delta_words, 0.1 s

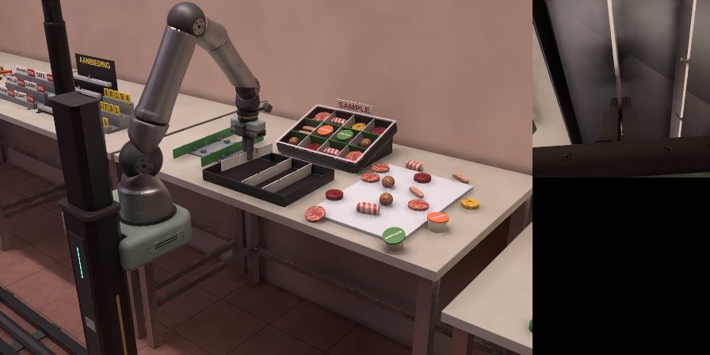R -77 698 1827, -3 100 -3, 76 0 -64, 2. Base. Camera 762, -1 39 92, 100 3 0

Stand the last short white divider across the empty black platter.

R down 5 close 2
